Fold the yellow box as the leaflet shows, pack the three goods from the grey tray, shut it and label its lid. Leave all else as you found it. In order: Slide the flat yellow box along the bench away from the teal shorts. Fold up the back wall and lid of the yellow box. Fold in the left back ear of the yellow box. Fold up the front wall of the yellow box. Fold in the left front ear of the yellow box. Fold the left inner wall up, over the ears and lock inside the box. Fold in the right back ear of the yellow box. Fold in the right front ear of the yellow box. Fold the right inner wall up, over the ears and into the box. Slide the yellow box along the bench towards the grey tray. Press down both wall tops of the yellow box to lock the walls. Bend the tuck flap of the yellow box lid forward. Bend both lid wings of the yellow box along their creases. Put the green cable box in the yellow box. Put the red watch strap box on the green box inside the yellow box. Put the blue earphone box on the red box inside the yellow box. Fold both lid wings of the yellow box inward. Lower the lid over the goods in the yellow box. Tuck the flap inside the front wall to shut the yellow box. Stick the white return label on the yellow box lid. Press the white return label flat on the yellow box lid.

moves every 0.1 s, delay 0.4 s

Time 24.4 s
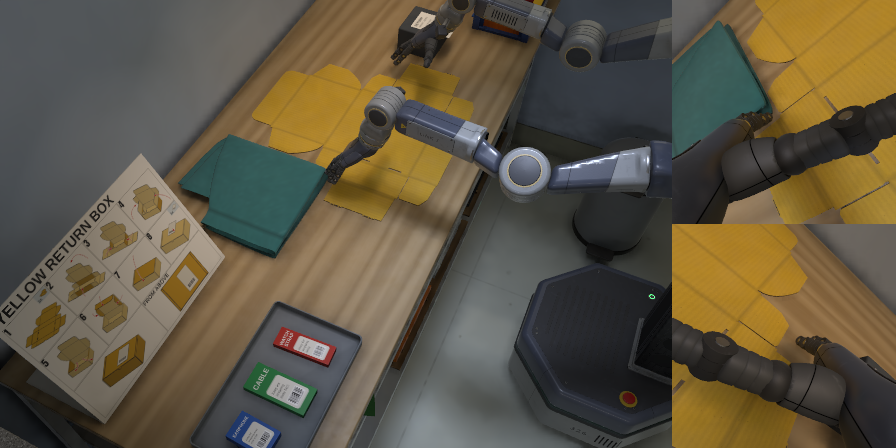C553 R564791603521597489413524542096t622501532i525637605m504653602r484638605l467615595e648748569 L522788504533593484584463460096t622499531i525364605m504347602r483363605l467386595e591734456

R499525499501499500500 L503525499
R500522499 L503520498
R506514497 L504518496m500501502
R511506495499500499500i500501499r500499500 L505514496m501503505
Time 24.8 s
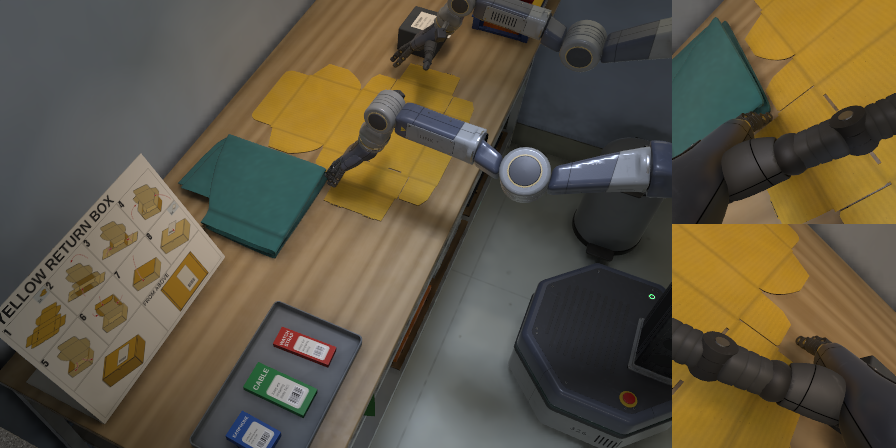C553 R564795603522597489413524542096t622501532i525637604m504653602r484638605l467615595e648748569 L522792503533593484584463460096t622499531i525364605m504347602r483363605l467386595e591734456

R519505494i501504496m500498503r500501498 L516510494497499492500
R528505493499499498500i501505495m500497505 L530506490496499490500m501509511
R535504491i502505495m499494508r499498501 L539503487496499491500m501511514e503513475
R539502490499499497500i501503496m499490511r499493505 L543501486i501497497m501507509e505514471
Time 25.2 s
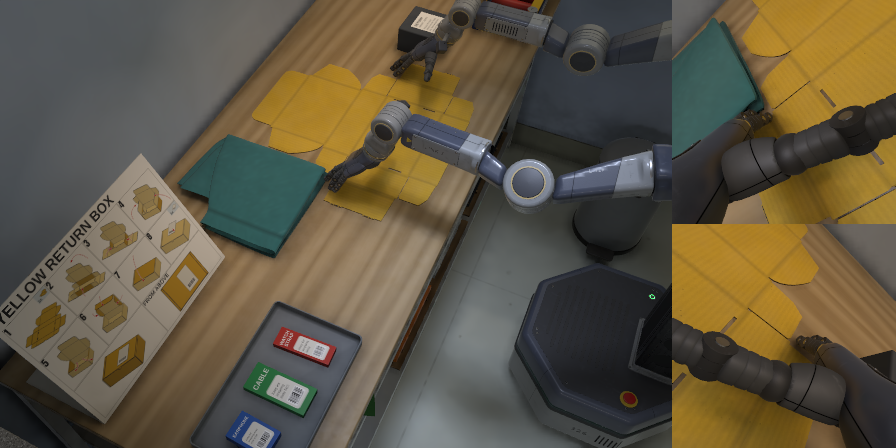C553 R565801602520598491412522542096t622501532i525638604m504655600r484639604l467615595e649751568 L523796503528595486586469459096t622499531i525364605m505343597r483363605l467386595e592739454

R538502490498499497500m499495506r500490509 L543503487498499495500i501495495m501506507r501501501
R536503491498499497500m499499502 L541504488498498495500i502495495m501505506
R535504491m499499501 L539503488i500500499m500503503
R535504489498499496500m500501498r501495505 L539503487i500503503m500504504
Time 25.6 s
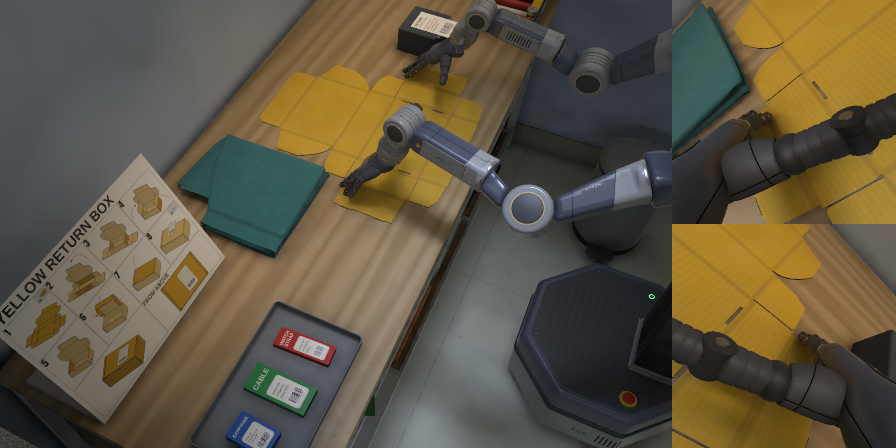C553 R576802600520598492411521541096t622501532i527643598m504656599r483640602l467615595e657765566 L534797500533593484585464461096t622499531i525363604m504343598r483363605l467386595e594745443

R535504488498498497500m501505493r501496505 L539504485499499496500i499505505m499505506
R535504487m502505493r502496504 L539503484499498496500m499510511e514513480
R534504486498499496500m502505493r502495504 L539503484m499512513r500502502e514511482
R531503487m501501498r500503497 L536503486498499496500i499503503m499512513e514511485
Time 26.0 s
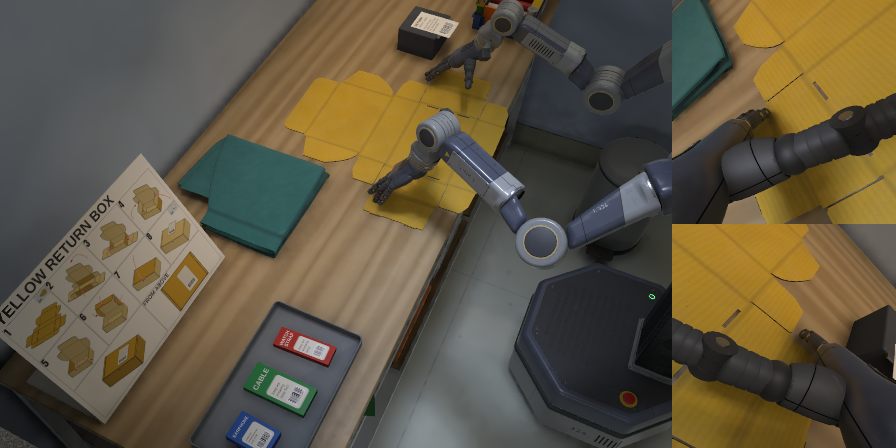C553 R590801596520598492410521539096t622501532i527644596m503655601r483636606l467615595e667776563 L551797495534593485585463463096t622499531i526360601m505343597r484363605l467386595e599754431

R521504492m500499501r499505495 L524504491i499503503m499512512r499501502
Rm499496505r498505495 Li499503503m499511511r499499500
R503502500498500498500m499494507r497504494 Li499502501m499510510r499497498
Rm498489512r496504494 Li500498497m500508509r500496495
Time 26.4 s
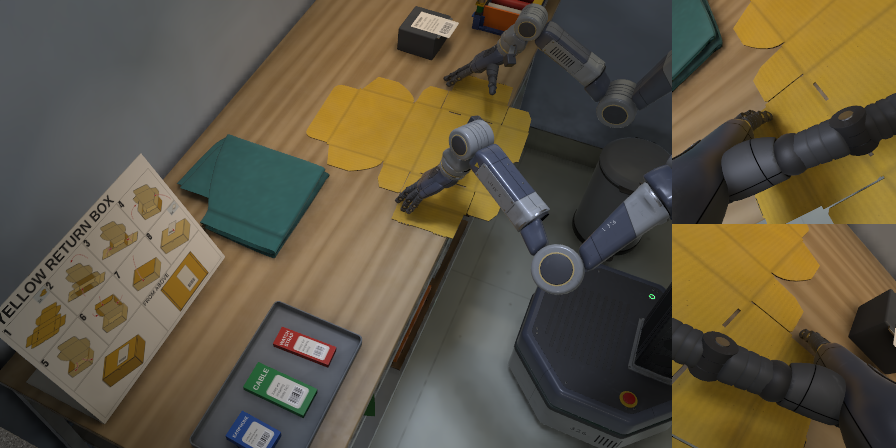C553 R604801590520598493410521537096t622501532i527644596m505659595r485637606l467615595e677783558 L566797489534593486586463464096t622499531i526363605m504344599r484364606l467386595e606760421

R502499500m498488513r495504494 L503502498i500495495m501506507r501495494
R500487499499498499500m497489512 L499491498500501497500i501494493m502505506r502495494
R498476497499496500500 L493480498502504499500i501498498m502505506r501499498
R499479493500492503500m500497504 L487482497505507503500i500502502r500502502
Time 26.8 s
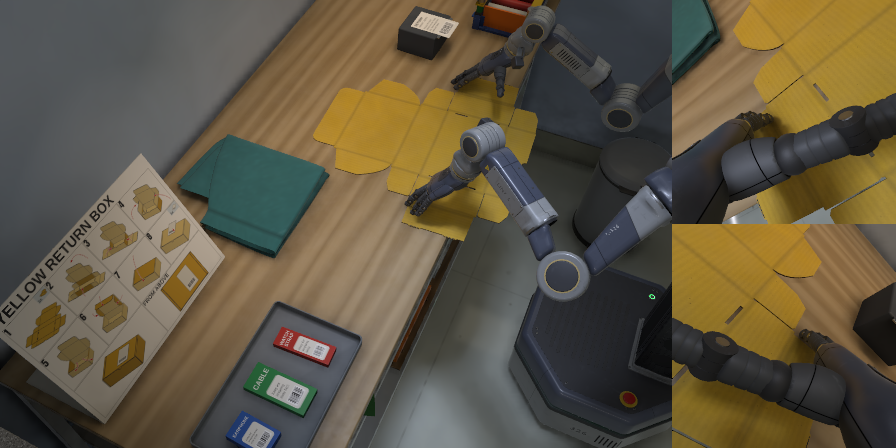C553 R607802589521597492410522537096t622501532i527644596m505658596r483644599l467615595e680785557 L570797488534593486586463465096t622499531i525366607m503346601r483363607l467386595e608762419

R501490488501488505500m501504497 L485492495507509506500i500503504m500497498r499504504
R503500485501485507500m502506494 L484502493509510507500m499497496
R502503485501484508500 L482507493510511509500
R500505485501484508500m501503496 L481509494510512510500m499498498
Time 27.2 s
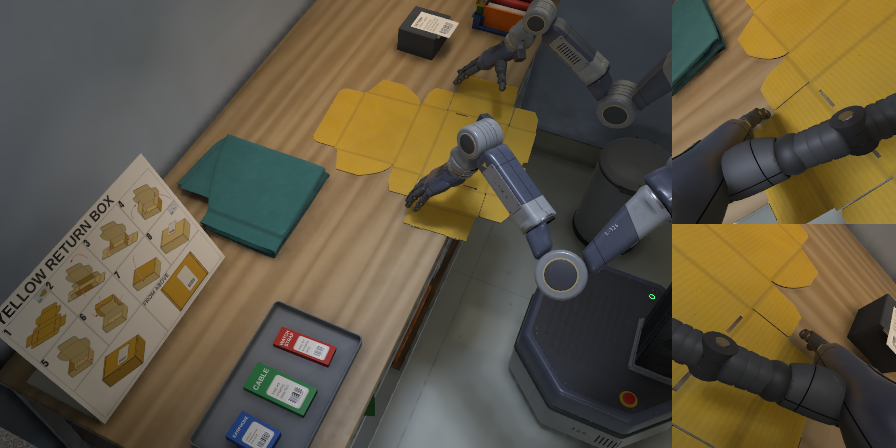C553 R606795588520598493408521532096t622501532i527644596m502647608r479645598l467615595e678784558 L567791488533593487584464460096t622499531i525361601m505350606r484359601l467386595e607760418

R499506485501484508500 L480510495510512509500
R498506486501484508500 L478510495510511509500
R497505486501484508500 L477510496510511510500e510507496
R496505486501485508500 L477511498510512509500m500499498e506505499
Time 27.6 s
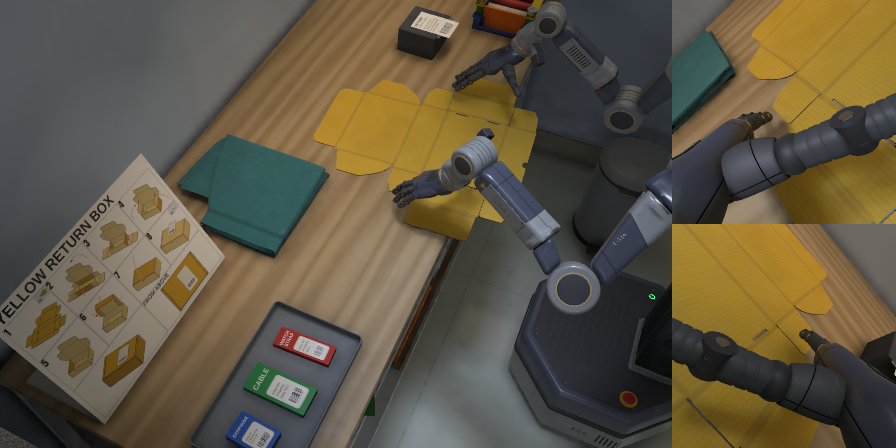C553 R606795582510599499401511510096t622501532i527644596m504652603r479645597l467615595e682786556 L558793485520598496580481443096t622499531i525363605m505348603r484363605l467386595e612763414

R496505486501485508500 L475512500510513508500e500503505
R494505485501484508500 L472513505510514506500m500498497e490499512
R493505486501484507500 L469514509510514504500m500496495e481494519
R493504488500486507500 L470513511508512503500e476490525
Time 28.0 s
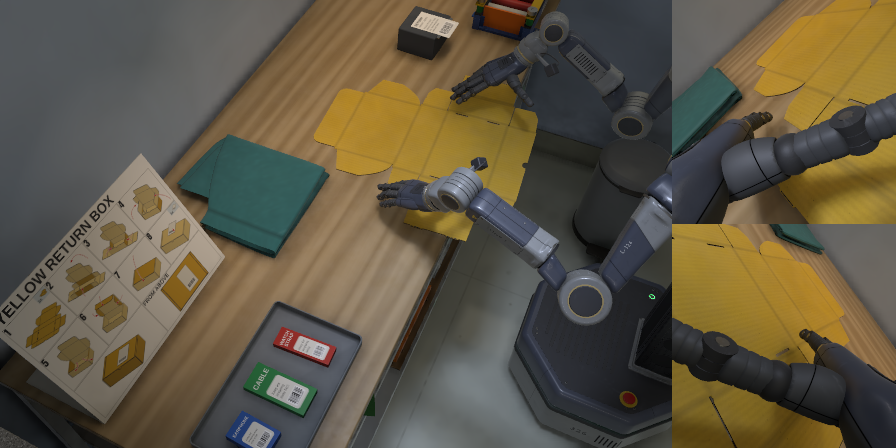C553 R604798576498600502401498485096t622501532i527644596m504653602r479645597l467615595e687789553 L548798484507599509569502428096t622499531i525363605m504346602r483363605l467386595e617768411

R493503489500488506500 L473512512507511501500m500497496e474485529
R494503489501489506500 L477511511506510501500m500500499
R492503487501487507500 L487506506503506501500m500501501
R489503484501485507500 Lm500503503
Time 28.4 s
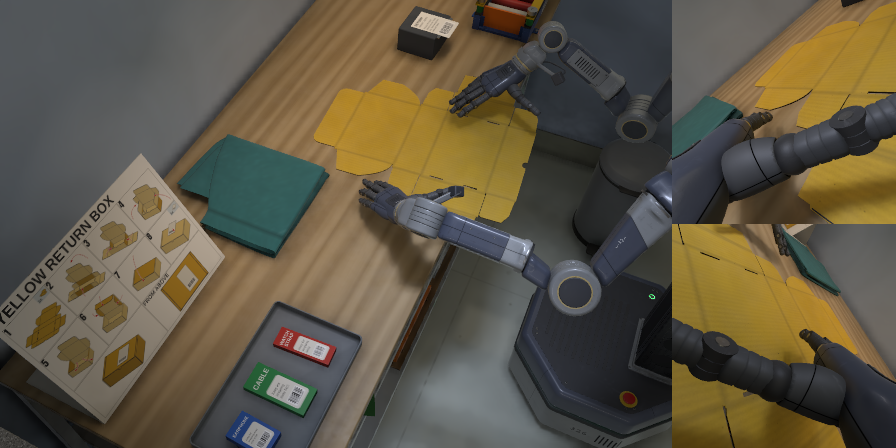C553 R600800569486599502408488462096t622501532i527644596m504653602r479645597l467615595e690790552 L534804487503597523552518417096t622499531i525363605m504346601r483363605l467386595e613767416

R487503483501484508500
R487503483501484508500 Lm500502502
R486503482501484508500
R485503482501485508500
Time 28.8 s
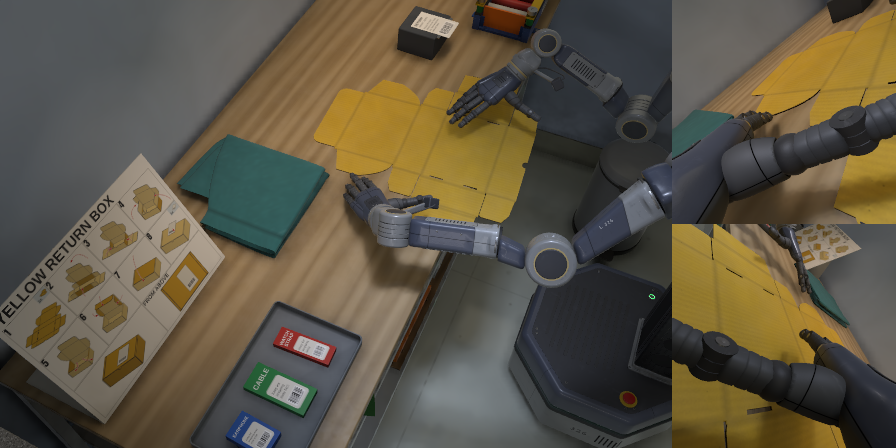C553 R596802564477597499419480445096t622501532i527644596m504653602r479645597l467615595e690790552 L526808491506596529542524412096t622499531i525363605m504345599r483363605l467386595e604761427

R488506485501488507500
R492510489501491506500
R496513494501494505500
R499513498502498505500
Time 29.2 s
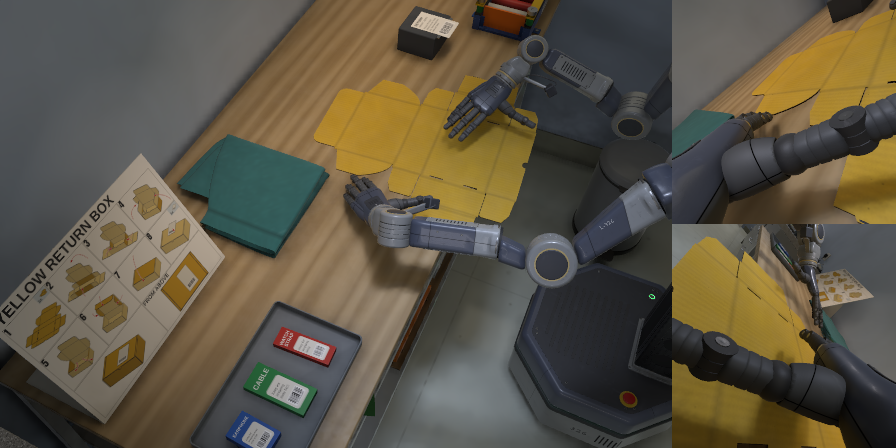C553 R589803555466594494438472426096t622501532i527644596m504653602r479645597l467615595e687789553 L526808491505596529542524412096t622499531i525363605m504347602r483363605l467386595e604761427

R500507500504500509500
R500499500506500513500
R501495500507500515500t500499501
R501494501507500515500t500502496 L501500504
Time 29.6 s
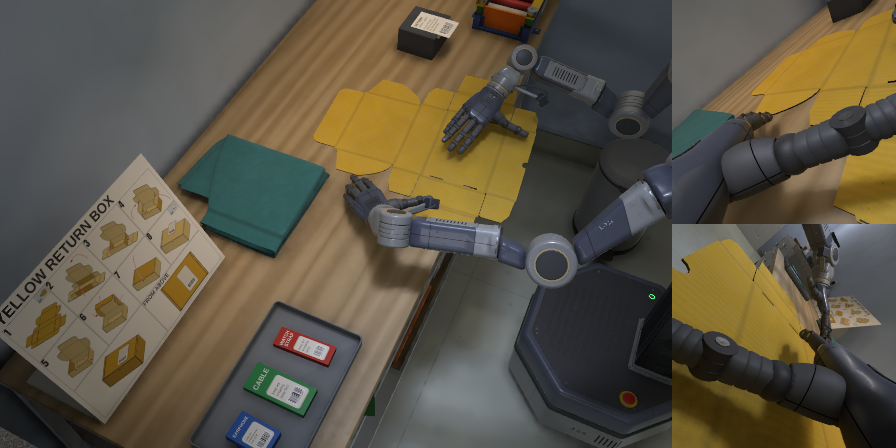C553 R585808551459591491450469419096t622501532i527644596m504653602r479645597l467615595e685788554 L526808491505596529542524412096t622499531i525363605m504347602r483363605l467386595e604761427

R501496501505500509500 L500502516501502502500
L500503528502503503500
R501500500500500501500t501502496 L499505534502503504500
R501501500499500500500t501502496 L499504531502503504500
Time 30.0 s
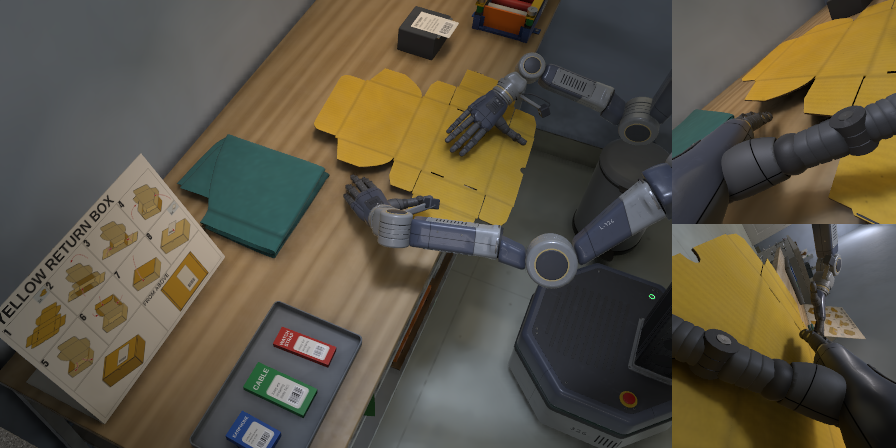C553 R584807551442582499456468416096t622501530i527644596m504653602r479645597l467615595e690791550 L526808491505596529542524412096t622499531i525363605m504347602r483363605l467386595e604761427

R501506500496500493500t500502496 L501502518
R501510500493501486500t498495506
R502511500492501484500t498492511 Lm501499500
R504509499492502484500
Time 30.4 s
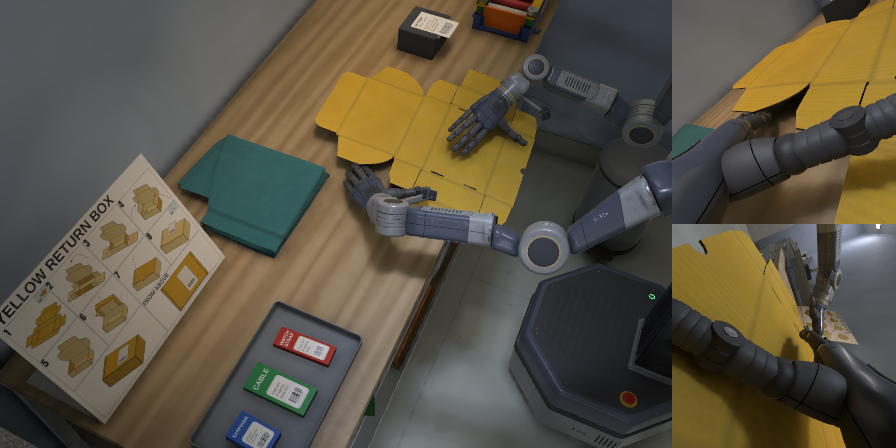C553 R584807552439579501458468415096t623506523i527644596m504653602r479645597l467615595e693791549 L525810503503595531537528411096t622499531i525363605m504347602r483363605l467386595e602761434

R508504497495507487500t500498503 L501499500500501500500
R512499495499513490500t500500501
R514496493501516491500 Lm500495494
R513495492502517491500t500500501m500499501 L502498499
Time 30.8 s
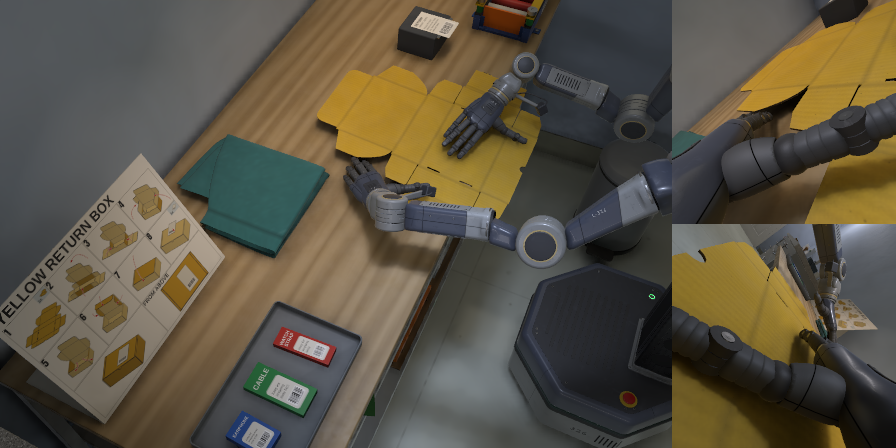C553 R585812551456590493450469419096t622502529i527644596m504653602r479645597l467615595e688790552 L525810506502595532536529411096t622499531i525363605m505346602r483363605l467386595e602760437

R511495491502517491500m500498503
R510495491501516491500m500496506 Lm499496493
R509495491501516490500i500500499
R508496491500516490500m500494507 Lm500496493
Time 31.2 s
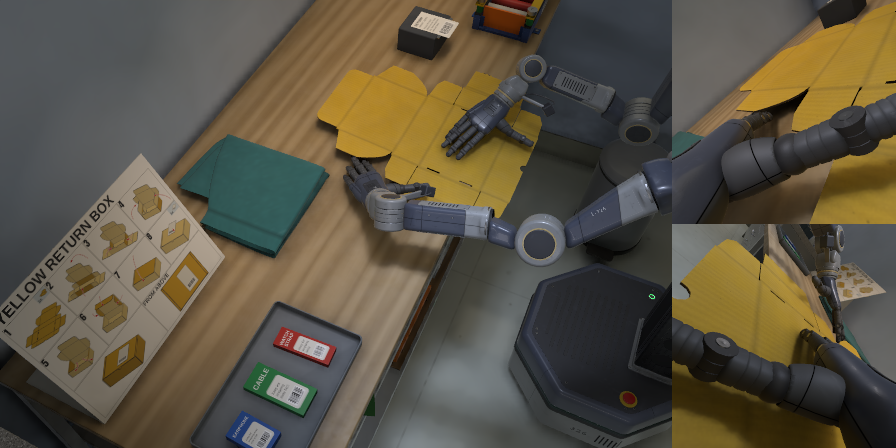C553 R590811549470595498431477431096t621501531i527645595m504654600r479645597l467615595e690791550 L525810506502595532535529411096t622499531i525363605m505345601r483363605l467386595e601760438

R506501492495513490500i501501499m500498503 Lm500498497
R505507495492508490500m498503496 Lm500499499
R503507499495504493500m497504494
Rm495504493 Lm501501501
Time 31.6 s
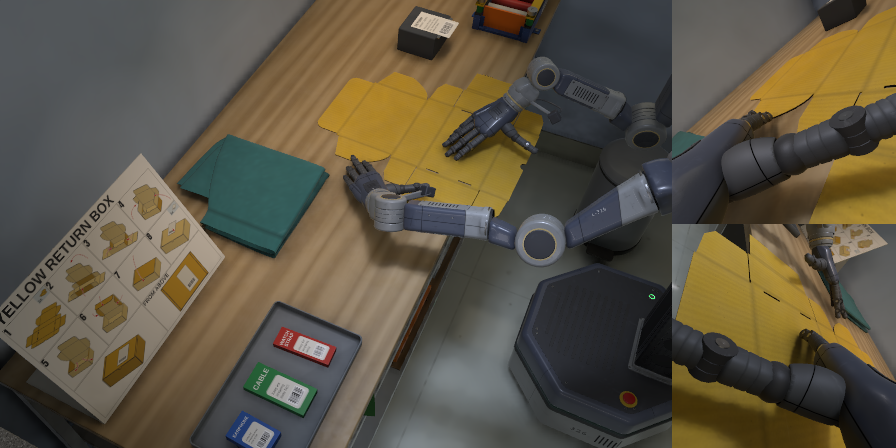C553 R594809546483598505415488448096t622501532i527644596m505653603r479645597l467615595e693792547 L525810506502595532535529411096t622499531i525363605m504343598r483363605l467386595e601760438

Rm494504493r499502497l499500500
R501505500500500497500i500500499m493504493l496501499 Lm500502503
Rm495504493l493502498 Lm500503503
Rm500504494l492502497 L502499498500499500500
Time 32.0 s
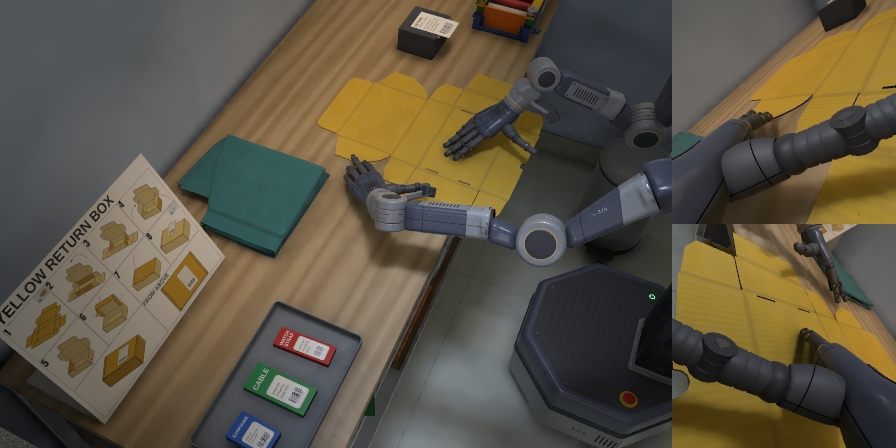C553 R596809543493600498408493461096t622501532i528646594m506658597r479646596l467615594e692792546 L525810506502595532535529411096t622499531i525363605m504343597r483363605l467386595e601760438

R503503499500498497500m504500501l493501498 L505497488500498499500
R505503497500496497500m505496506l496501499 L508495477499498498500
R507503495500495498500i500499502m504493510l499502498 L510494473498497498500
R508503494500494498500m502493510r503500500 L510495473499497498500e510505476
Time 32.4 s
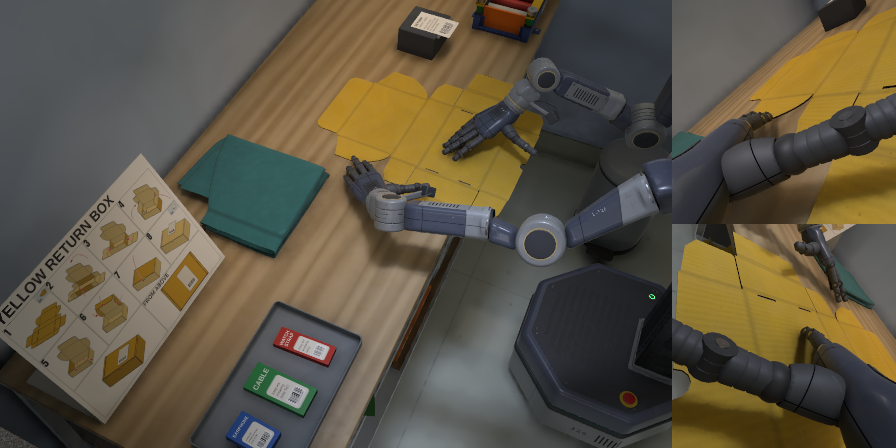C553 R596810543493600498408493461096t622501532i528646593m499660592r479647594l463617592e692792546 L525810506502595532535529411096t622499531i525363605m504346601r483363605l467386595e601760438

R508503494500493498500m504489514l499500500 L510494473499497498500
R507503494500494497500i500499501m505488514r503501499 L509495476499497497500
R505504496500496497500i501500500m506489513r500502498 L505497487
Ri501501499m508490512
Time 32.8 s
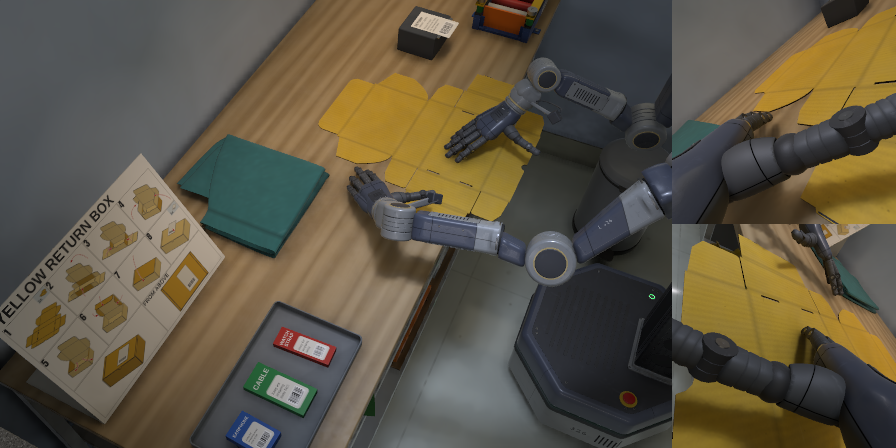C553 R598810542493600498410493457096t622501532i527647592m503659594r476647594l458618591e693792546 L528809496503595530540526412096t622499531i525363605m504347602r483363605l467386595e605763430

Rm509489513r498502497 L501499501
Rm510490512
R503503499501497497500m509493508
R501496502502494500500m507496504
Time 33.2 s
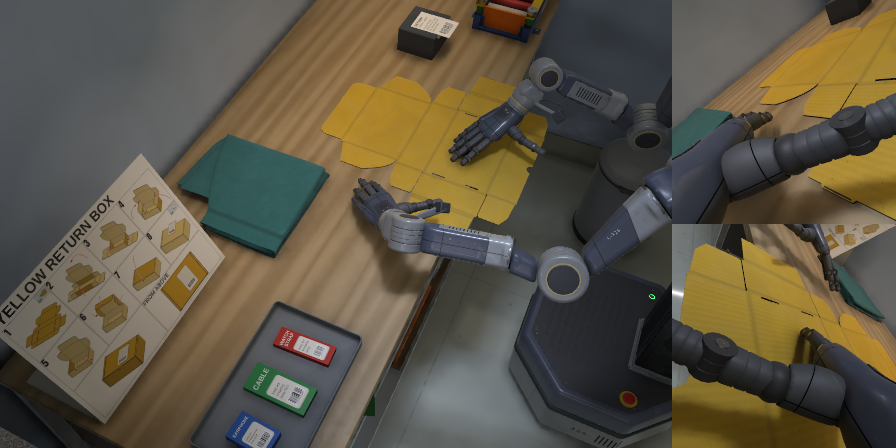C553 R599809540493600497412492453096t622501532i528646594m503657598r478647594l457618591e693792546 L531807488505595530543525413096t622499531i525363605m504347602r483363605l467386595e609765422

R499490506502491504500m504501498
R495492511502488508500m497505494
R492496515502487512500m492505494
R491499515502487513500m493504494
